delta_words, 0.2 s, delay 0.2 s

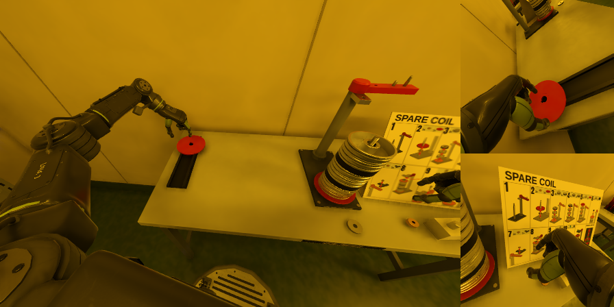R 537 379 229, -21 91 35, 71 -10 70, 29, tips 15 16 124, 15 77 126, 6 43 74, -10 41 66, -22 40 59. L -221 431 542, 1 100 -1, -100 1 -3, 43, tips 15 -7 124, 14 -86 126, 7 -44 74, -10 -40 66, -21 -39 60. Base. Head 17 45. Camera 514, 0 71 70, 100 0 0

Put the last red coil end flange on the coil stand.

R right 0 close 1t500500500i500500500m500500499r500500500l500500500 L left 5 down 26 away 2 cw 1 close 1t500500500i500500500m500500500r500500500l500500500 B500500500
